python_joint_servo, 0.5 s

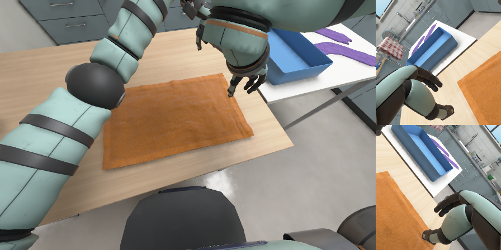R joints 143 60 -106 126 -121 125 -68, 444 -176 137, 0 1 -100, 32 -95 -1, 40, tips 13 13 105, 18 65 105, 3 66 105. L joints 102 6 -20 48 90 -104 8, 637 -119 141, 0 0 -100, -31 95 0, 40, tips 13 -13 104, 17 -66 105, 3 -66 105. Torso joints 115. Base. Head -6 46. Camera 229 -9 393, 44 -7 -90, -9 -100 3
right.servo_j([2.498, 1.052, -1.842, 2.202, -2.107, 2.182, -1.187])
right.gripper.move(0.040)
right.move_thumb(0.013, 0.013, 0.105)
right.move_index(0.018, 0.065, 0.105)
right.move_middle(0.003, 0.066, 0.105)
left.servo_j([1.776, 0.109, -0.353, 0.845, 1.568, -1.817, 0.147])
left.gripper.move(0.040)
left.move_thumb(0.013, -0.013, 0.104)
left.move_index(0.017, -0.066, 0.105)
left.move_middle(0.003, -0.066, 0.105)
torso.move(0.115)
base.move(0.000, 0.000, 0.000)
head.move(-0.100, 0.798)

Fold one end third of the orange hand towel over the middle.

right.servo_j([2.431, 1.112, -1.847, 2.339, -2.123, 2.184, -1.017])
right.move_thumb(0.013, 0.013, 0.104)
right.move_index(0.018, 0.066, 0.105)
right.move_middle(0.004, 0.066, 0.105)
left.servo_j([1.756, 0.021, -0.385, 0.821, 1.522, -1.739, 0.078])
head.move(-0.098, 0.795)
